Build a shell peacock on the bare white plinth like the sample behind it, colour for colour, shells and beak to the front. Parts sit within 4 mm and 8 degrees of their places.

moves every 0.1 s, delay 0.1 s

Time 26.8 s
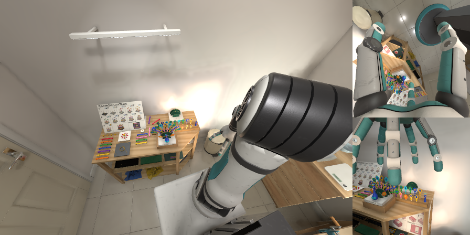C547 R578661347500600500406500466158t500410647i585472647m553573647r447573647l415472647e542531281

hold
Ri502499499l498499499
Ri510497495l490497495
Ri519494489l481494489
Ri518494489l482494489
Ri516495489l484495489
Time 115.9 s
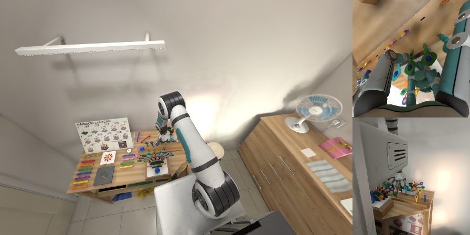C547 R479737394507600506484496599022t500481646i613463629m511515647r489516647l388463630e499586347

Rt500505500m496496500r503496500
Rt500505500m496496500r503495500
Rt500505500m496495500r503496500
Rt500505500m497495500r504495500
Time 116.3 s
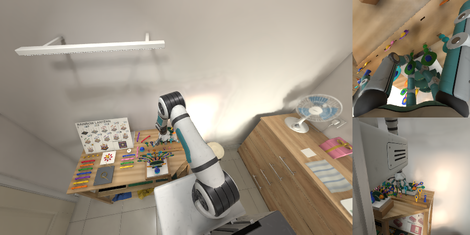C548 R479737394507600506484496599010t500487647i613463629m507511647r492511647l388463630e499586347

Rt500505500m495494501r504495500
Rt500505500m495494501r505494501
Rt500502498m496496497r504496498
Rt500504496i497501503m495495493r505496494l505502504
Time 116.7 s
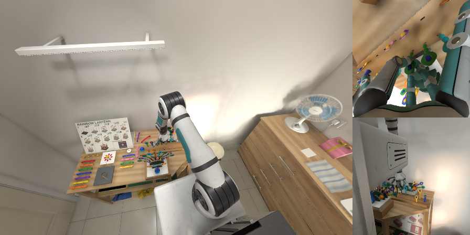C547 R479737394507600506484496599003t500492648i613463629m506507651r493508650l388463630e499586347

Ri494502505r504496494l506502505
Ri494502506l506502505
R501497499i495502504m496496496l506502505
R501488499t500503499i494502504m496496497l506502505
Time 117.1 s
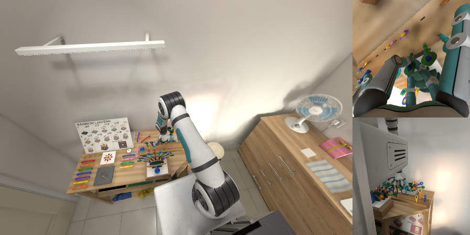C548 R479737394507600506484496599002t500492646i608465634m506507648r493507647l393465634e499586347

R502478500500500501500i495502504l506502504
R506468506499500505500i494502504l505501503
R511462513498500509500t500504498i495502503
R516459521497499514500i497501502l502501501
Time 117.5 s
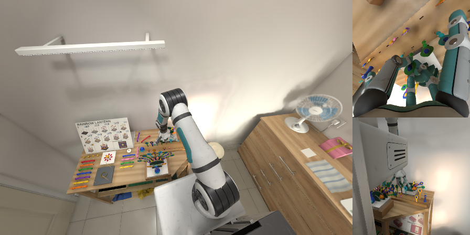C547 R480729395505600505484496599002t500492646i602467638m507507648r494507647l400468639e503579345

R519461526496499517500t500503498r503497497
R521465530496500518500i501499499l499500499
R521470532496500518500
R522476534496499518500i502499499r503497498l498499499
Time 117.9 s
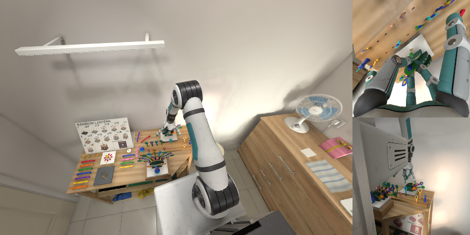C548 R487712407479598499484498599002t500492646i599468640m507507648r493507647l401468640e520571347

R524481537497499519500l498499499
R527490541497500518500t500502499i501500499
R528500543497500515500
R524514539498500510500t500503499r504497498
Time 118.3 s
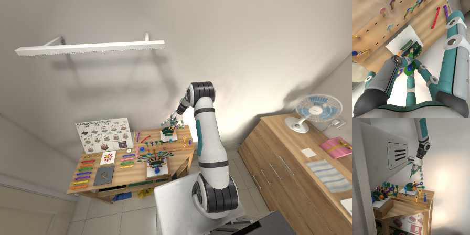C548 R495705421457590494484499599002t500492646i601467639m507507648r493507647l399467638e530577352

R518525532t500504498i500500501l501500501
R511529520i499501501r504496498l502501501
R505527511i497501502r504496497l503501502
R500522504t500503498i499500500
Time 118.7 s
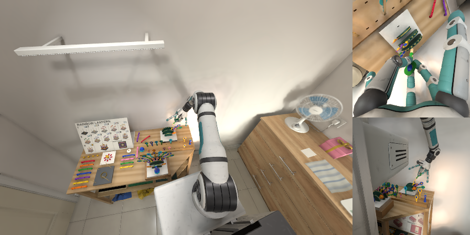C548 R503715435450586492484500599002t500492646i600468639m507507648r494507647l401468639e537599361

R498517501t500502499i499500500r503497498l500500501
R499509500i501500499l498500499
Ri502500499
Ri502499499l497499498
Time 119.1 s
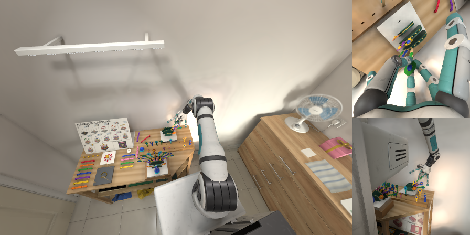C548 R502722437450586492484500599002t500491646i599468640m507507648r493507647l400468640e536604362

R500498499l499499499
R500499499500500501500
R500499499l499500499
Rl499500499
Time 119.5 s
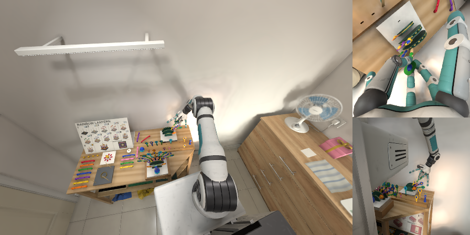C548 R502722437449586492484499599002t500491647i601467639m507507648r493507647l399467639e537604362

Ri501500500
hold
hold
R499499499501499500500i504499497
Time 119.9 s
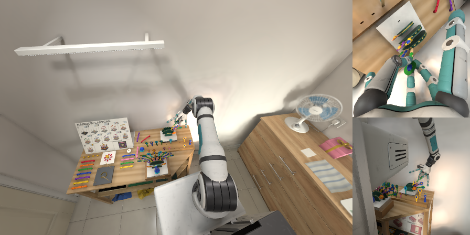C548 R502722437449586492484499599002t500491647i602467638m507507648r493507647l398467638e537604362

R498500498502497500500
R497501498503496500500
R497502498503497500500
R496503498
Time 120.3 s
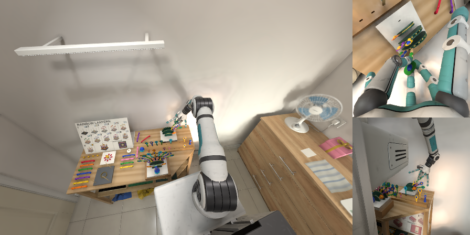C548 R501722437449586493480496598002t500491647i606466636m507507648r493507647l398467638e536604362

R496504498
R498503499
R500501499
hold
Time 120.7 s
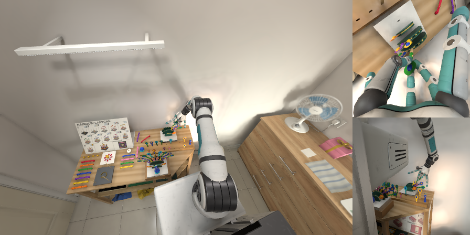C548 R500724436449586493480496598002t500491647i606466635m507507648r493507647l398467638e535605362

hold
hold
R498502499
R496506498
R494508498
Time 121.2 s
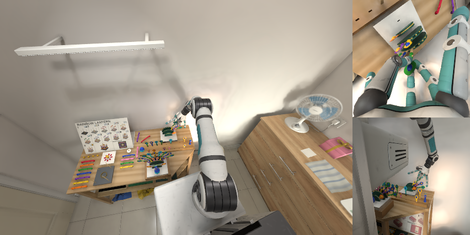C548 R499725436449586493480496598002t500491647i606466635m507507648r493507647l398467638e535605362

R494507498
hold
hold
R500499499
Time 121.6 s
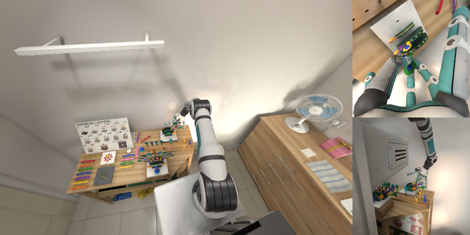C548 R497727436449586493480496598002t500491647i606466635m507507648r493507647l398467638e534607362

hold
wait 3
R501499499
hold
hold
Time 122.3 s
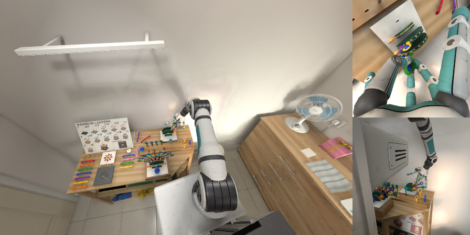C548 R497728436449586493480496598002t500491647i606466635m507507648r493507647l398467638e534608362

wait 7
Rt500502499m497498498r502498498
Rt500501500m499499500r501499500
Rt500499500m500501500r500501500
Rm500501500r500501500
Rt500499499m501501499r499501499
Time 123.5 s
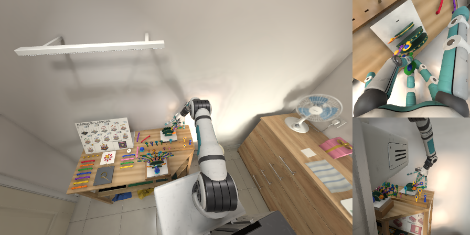C548 R497728436449586493480496598004t500491647i606466635m507507648r493508648l398467638e534608362

Rt500499500
Rt500496500m502503500r498503500
Rt500493500i502499498m503506500r497506500l496499497
Rt500492500i504498496m504507500r496507500l493498494
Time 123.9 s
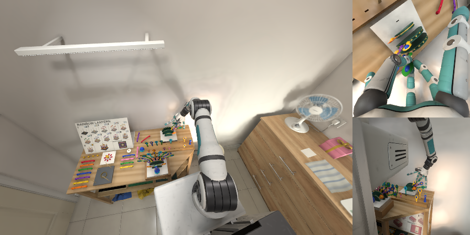C548 R497728436449586493480496598007t500489647i606466635m508509647r492509647l398467638e534608362

Rm503505499r497505500l492497494
Ri506498494r499503500l494498495
Ri507498494m500501500l495498496
hold
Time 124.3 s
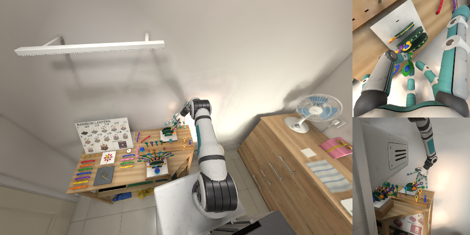C548 R497728436449586493480496598021t500481646i607465634m512515646r489515647l390464632e534608362

Ri504499496
Ri503499498
hold
hold
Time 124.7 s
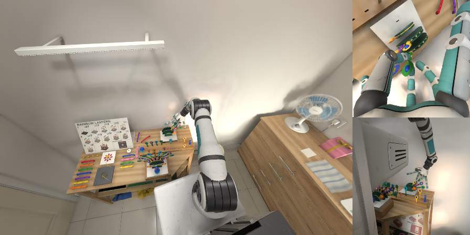C548 R497728436449586493480496598022t500481647i611464631m511515647r489515647l387463629e534608362

R505491499
R510483499
R514474500
R516470500
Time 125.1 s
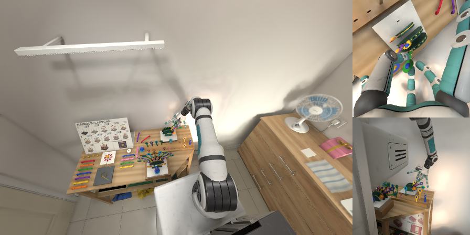C548 R500723436449586493480495598022t500481647i613463629m511515647r489515647l387463629e536602361

R511467496500500499500
R502468488
R489473477500500499500
R479481467500500498500
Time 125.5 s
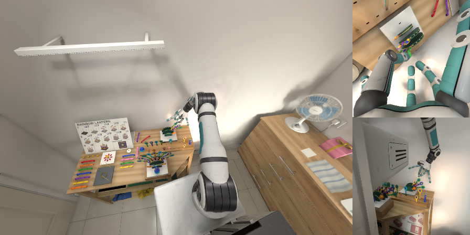C548 R503712434450586494480495598022t500481647i613463629m511515647r489515647l387463629e537593359

R472490460500500497500
R470498457500500497500
R468504456500501498500
R468508457501501498500
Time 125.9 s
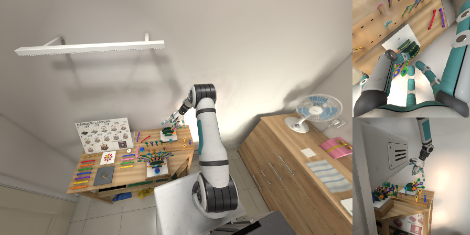C548 R493707419453588494480496598022t500481647i613463629m511515647r489516647l387463629e530578353

R469512458501501497500
R469515459500501497500
R469518460500500497500
R470521461501500497500
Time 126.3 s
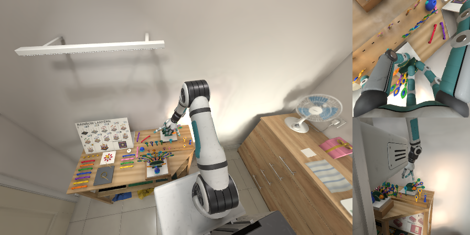C548 R478713399457590496482495598022t500481647i613463629m511515647r489516647l387463629e518572347

R471524462501501497500
R473527463
R475531467500501498500
R478533472
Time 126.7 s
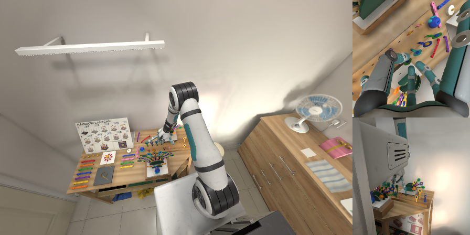C547 R467723385460592497482495598022t500481647i613463629m511515647r489516647l387463629e510574345

R485530481501500499500
R492524489
R497513495
R500504498500500500500
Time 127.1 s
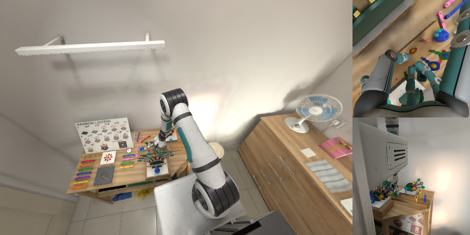C547 R460736376462593498483495598022t500481647i613463629m511515647r489516647l387463629e501582346

hold
hold
hold
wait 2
R495503500
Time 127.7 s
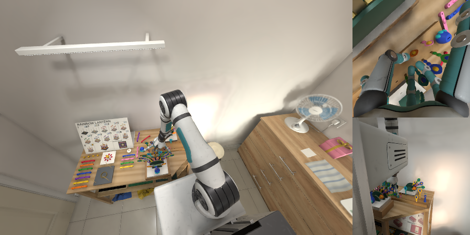C547 R460737376463593498483495598022t500481647i613463629m511515647r489516647l387463629e501583346

R489507499500501501500
R487510498
R489510498
R494506499
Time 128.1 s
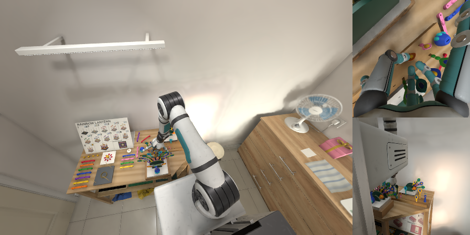C547 R456740376462592498483495598022t500481647i613463629m511515647r489516647l387463629e498586346

hold
hold
Rt500502500m498498500r501498500
Rt500505500m497496500r503496500
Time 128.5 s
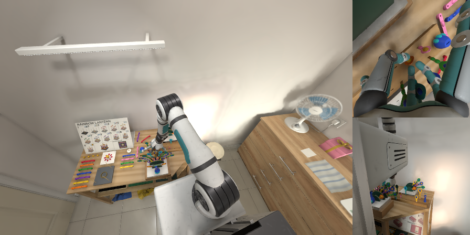C547 R454742376462592498483495598022t500481647i613463629m511515647r489516647l387463629e497588346

Rm496496500r503496500
Rt500505500m496495500r503495500
Rt500505500m496495500r503495500
Rt500505500m496495499r503495499
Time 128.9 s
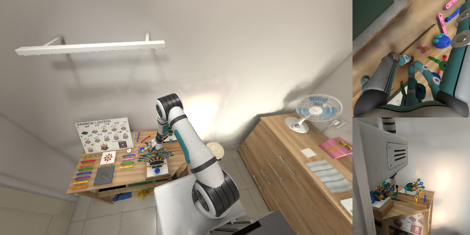C547 R454742376462592498483495598010t500487647i613463629m507510647r492511647l387463629e497588346

Rt500505500m496494501r504495499
Rt500505500m495494501r505495501
Rt500502500r505495502
Rt500503498i499500501m495495496r504496498
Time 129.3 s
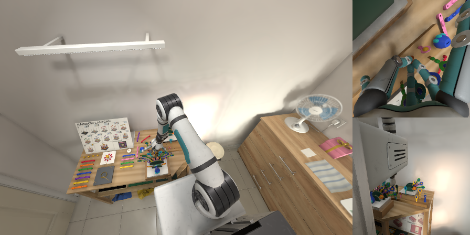C547 R454742376462592499483495598003t500491648i613463629m506507651r493508650l387463629e497588346

R501500499t500505497i497501503m494494494r504496494l503501503
Rt500505496i495502504l505502505
Rt500505497i494502505l506502505
R501497499i494502505m495495496l505502504
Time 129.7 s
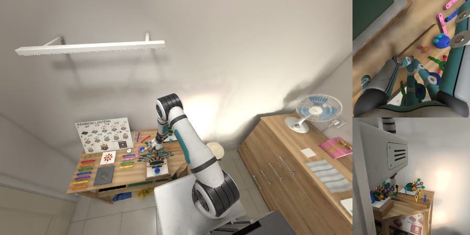C547 R454742376462592499483495598002t500491647i610464631m506506649r493507648l389464631e497588346

R501489499t500504498
R502479499i495502504l505501503
R502469502501500497500i495502504l505502504
R502463507501500493500i495502504l505502504
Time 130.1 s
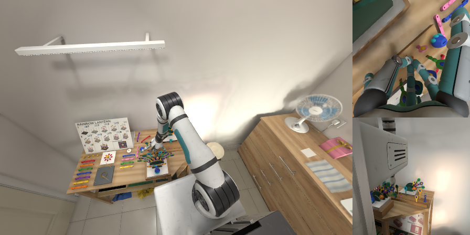C548 R454738376462592499483495598002t500491647i604466636m506506649r493507648l395466636e498584345

R500465509501500491500m495495497l504501503
R500470510501500490500l502500501
R500473510501500491500
R501473512501500490500
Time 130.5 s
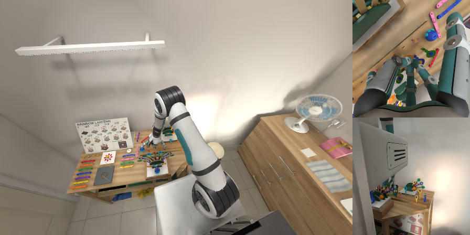C547 R454724379473596500483495598001t500492647i600468640m505505649r493507647l401468640e498573339

R501472514502500488500l501500500
R501471517502500487500
R501474521502500486500
R501478526502500485500
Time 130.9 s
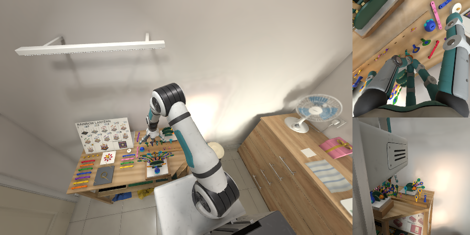C547 R455711387491600503482495598001t500492647i599468640m505505649r493507647l402468640e497568334

R500487528503500485500
R501497528503500486500
R502509527502500485500
R503518527502500485500
